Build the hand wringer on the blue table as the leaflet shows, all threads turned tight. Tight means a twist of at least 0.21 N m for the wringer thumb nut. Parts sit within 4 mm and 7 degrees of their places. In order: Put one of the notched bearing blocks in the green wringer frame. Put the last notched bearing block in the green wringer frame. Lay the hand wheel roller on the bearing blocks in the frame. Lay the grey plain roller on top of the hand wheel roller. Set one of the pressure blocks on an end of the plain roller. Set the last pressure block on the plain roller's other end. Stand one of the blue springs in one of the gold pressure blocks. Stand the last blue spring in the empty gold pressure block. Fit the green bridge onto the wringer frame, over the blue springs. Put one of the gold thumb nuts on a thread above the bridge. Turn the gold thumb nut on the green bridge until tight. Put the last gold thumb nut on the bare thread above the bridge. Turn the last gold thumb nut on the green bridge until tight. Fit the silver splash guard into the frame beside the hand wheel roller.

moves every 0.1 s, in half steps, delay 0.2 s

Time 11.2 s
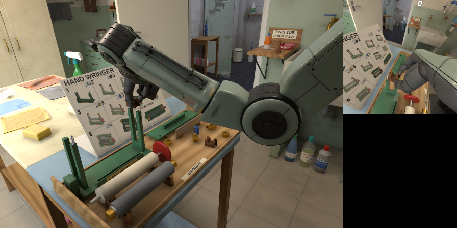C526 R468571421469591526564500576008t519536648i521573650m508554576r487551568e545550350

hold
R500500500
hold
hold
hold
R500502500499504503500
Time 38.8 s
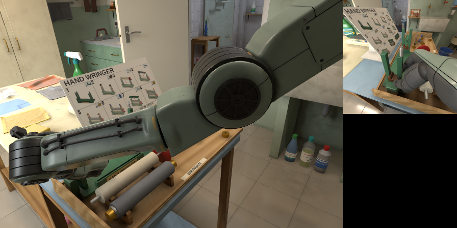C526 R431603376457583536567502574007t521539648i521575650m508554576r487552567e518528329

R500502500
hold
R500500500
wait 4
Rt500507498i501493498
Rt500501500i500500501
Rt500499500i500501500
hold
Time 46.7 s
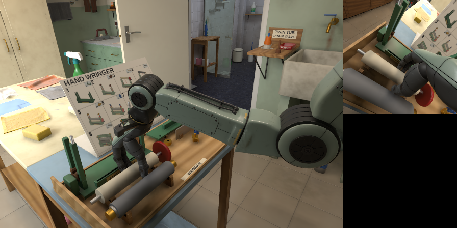C526 R468610384519597484426525563053t519520649i531592650m508592650r487548580e561560345

Rt500510500i500490500m500493500
Rt501506499i500497499m500497499r500500499
Rt502517495i499494498m500493497r500500497
Rt503528491i498488496m500488495r500500496
Rt503529491i498486497m500487495
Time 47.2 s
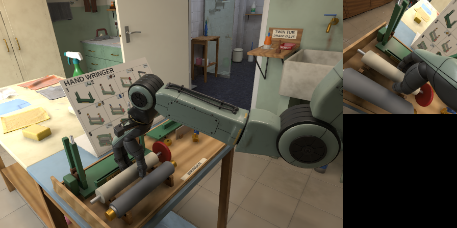C526 R468610384519597484426525563036t520529649i531584650m508584650r487548579e561560345

R500492500t503529491i498484496m499484495r500500496
R500478500
R497450499t502529491r500500497
R498420501499500498500r500501497
R498392504
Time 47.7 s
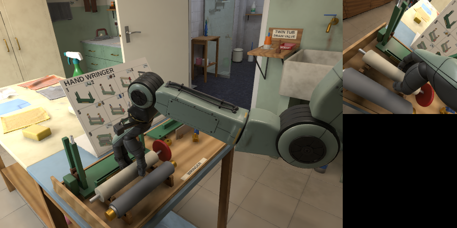C526 R468606384519597484426525563035t520530648i530584650m508584650r487548573e560560345

R493376507497500499500i499484496r500501497
R487370513496500498500
R481370522r500501497
R469380537498500497500
R455398555497500495500
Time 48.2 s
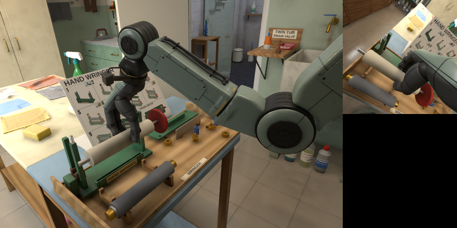C526 R465575387521596482426527562035t520530648i531584650m508584650r487550569e548552351

R447434565497500495500r500502499
R445482566497500495500
R453530557495500496500
R467574541
R480606525500500500500
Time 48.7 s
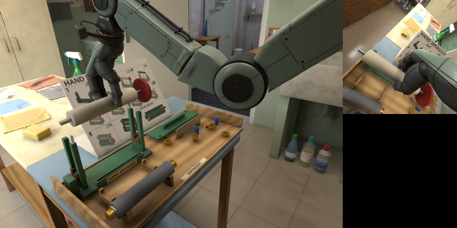C526 R452564403526594478428534561034t520530648i531584650m508584650r487552567e532534364

R492614510
R498602501
R502580499
R502552499
R499526498
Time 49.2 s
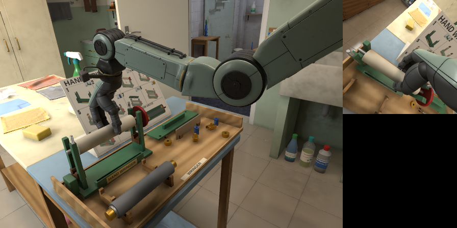C526 R450592406527594477428535560035t520530648i531584650m508584650r487552567e534537364

R501512497
R500504500
R502502499
hold
hold
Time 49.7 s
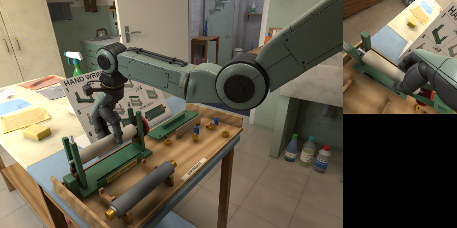C526 R449597406526594478428534561035t520530648i531584650m508584650r487552567e535538363

R500494500
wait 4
R500494500
hold
R502494499
Rt501529491m500484494
hold
hold
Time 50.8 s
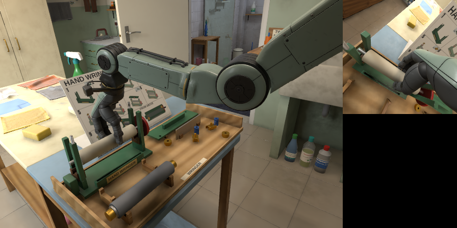C526 R450597406526594478428534561035t519530648i531584650m508584650r487552567e535538363

R502500499
R503504498
R503508498
R500508500502500499500
R500518500
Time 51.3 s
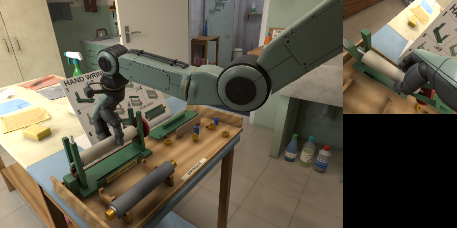C526 R450598405526594478428534561034t519530648i531584650m509584650r487552567e536539363

R500528500500500500500
R501526502
R501514502
R500504500
R502498499
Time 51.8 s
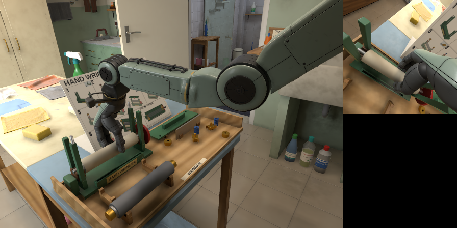C526 R450605406527594478429535561034t519530648i531584650m509584650r487552567e535538363

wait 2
R502498499t502525493i499487497m499486495
Rt501510498i499494499m500494498
Rt500499500i500501500m501500500
Rm500501500
Ri500501500
Rt499500500m499500500
Rt500498500i500502500m500502500
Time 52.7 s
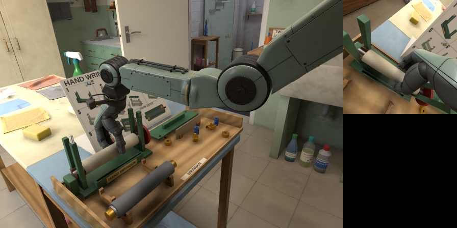C526 R450605406527594478428534561039t519528648i531586650m508586650r487552567e535538363

R500500500t500493500i500506500m500506500r500499502
Rt500490500i500509500m500509499r500497507
Rt500493500i500506500m500505499r500497508
Ri500501500r500498508
Rm500499500r500499506
hold
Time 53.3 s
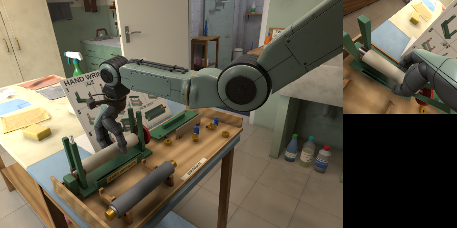C526 R450605406527594478428534561056t519519648i531594650m508594649r487549576e535538363

R502490499
R502478499502500503500r500500501
R500458500504500509500
R503438498507500515500
R506428491510500520500
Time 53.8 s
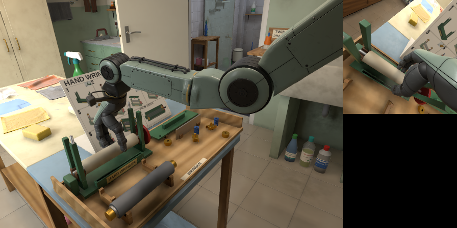C526 R450600406523595480427531561055t519519648i531593650m508593649r487548580e538541362

R510432482512500523500
R517460467512500523500
R524498449510500520500
R538524430506500513500
R554532415504500507500
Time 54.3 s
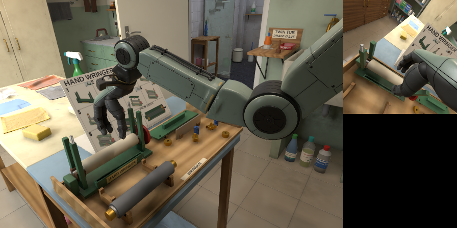C526 R453588399503600491423508564055t519519648i531593650m508593649r487548580e551554352

R564530408504500500500
R572526408503500493500
R565524417501500490500
R557522430499500491500
R541516449498500494500
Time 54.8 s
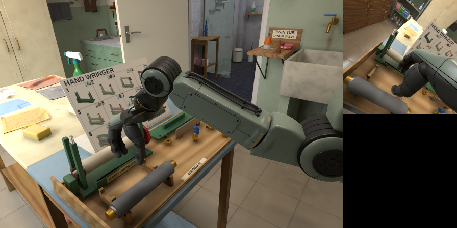C526 R470595376503600495424505564055t519519648i531593650m508593649r487548580e571565338

R525508472498500494500
R512504485
R503504493
R501502497
hold
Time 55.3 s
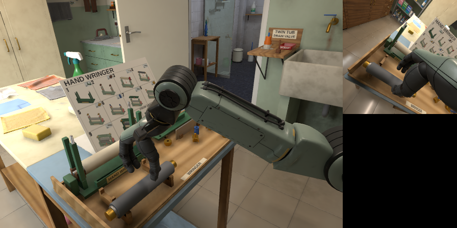C526 R477597368507600495424509564055t519519648i531593650m508593649r487548580e577567334

hold
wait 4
R500502500
hold
hold
hold
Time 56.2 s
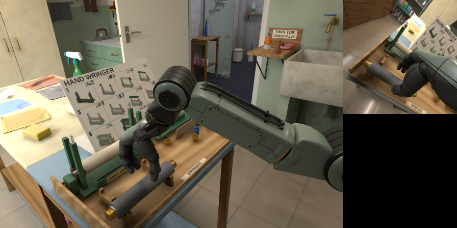C526 R477597368507600494424509564055t519519648i531593650m508593649r487548580e577567334

R500512500
R500526500
R500542500
R500552500
R500544500
R500528500
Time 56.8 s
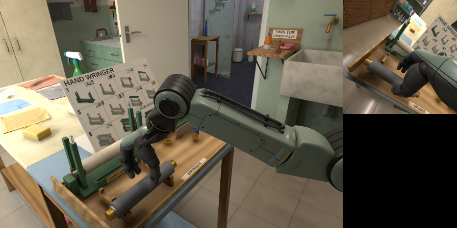C526 R476604368507600494424509564055t519519648i531593650m508593649r487548580e579567334

R500514500
R500508500
hold
hold
hold
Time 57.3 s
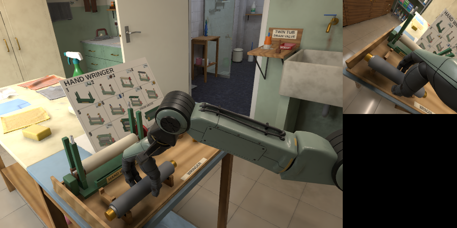C526 R476610368507600494424509564055t519519648i531593650m508593649r487548580e580568334

Rt500503500i500496500m500497500
Rt500507500i500493500m500494500
Rt500510500i500490500m500491500
Rt500511500m500489500
Rt500508500i500494500m500496500
Rt500499500i500498500m500501500
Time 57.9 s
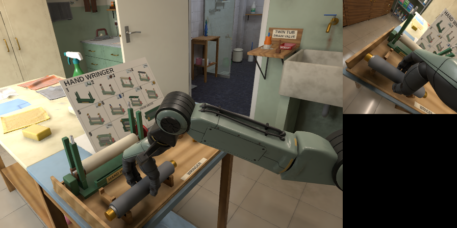C526 R476610368507600494424509564038t519527649i531584650m508584650r487548580e580568334

Rt501510497i499493498m499496498r500500498
Rt502522494i498488497m499489496r500500496
Rt503531491i498484496m499485495
Rr500500496
R500490500t503531491i498483495m500485495r500500497
R500476500r500500497
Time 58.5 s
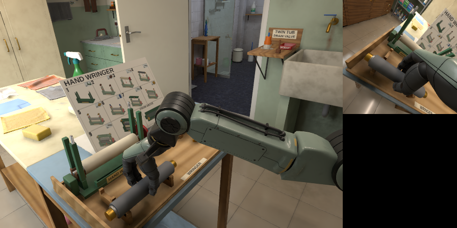C526 R476610368507600494424509564035t519529648i531582650m508583649r487548575e580568334

R498450501r500501497
R498420504
R485394514m499486495r500501497
R469382530
R454388547r500501497
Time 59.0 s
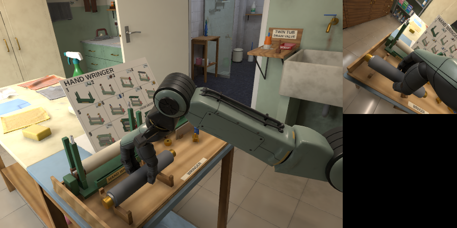C526 R475594369506600494424508564035t519528649i531582650m508582649r487549571e575566335

R439402561
R429414570
R425420575r500502499
R430432576
R437446572
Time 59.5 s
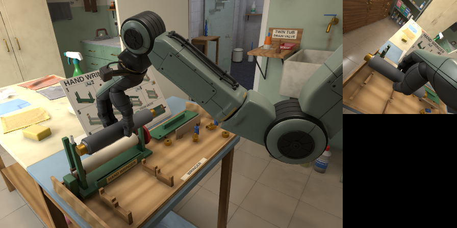C526 R458569386507600494424510564035t519528649i530582650m508582649r487551568e549554348

R452474562
R468510550
R484540530
R495554510
R500546500
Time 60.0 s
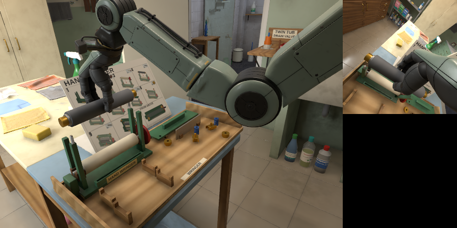C526 R446567401508599494424510564035t519528649i530582650m508582649r487552567e538544357

R502528496
R502512499
R502506499
hold
hold
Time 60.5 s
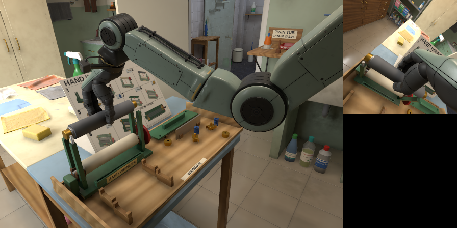C526 R446575402507600494424509564035t519528649i530582650m508582649r487552567e541546356

hold
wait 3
R501500502
R501504502498502501500
R501506502
R500506500
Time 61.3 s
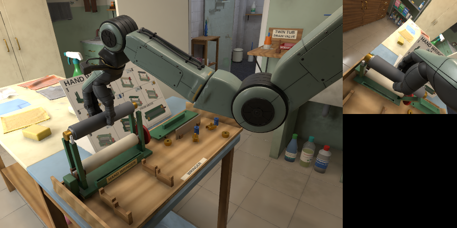C526 R446576402507600494424509565035t519528649i530582650m508582649r487552567e541546356

R502504499
R502502499
R502500499
hold
R500496500
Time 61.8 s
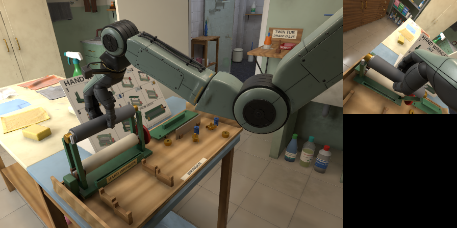C526 R446578402506600493424509565035t519528649i530582650m508582649r487552567e542547355

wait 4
R502494499
hold
hold
hold
R502508499
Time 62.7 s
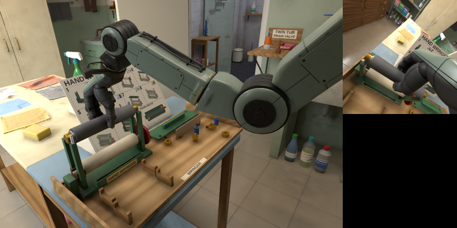C526 R446578402506600493424509565035t519528649i530582650m508582649r487552567e542547355

R502522499
R500538500
R500552500
R502554499
R502548499
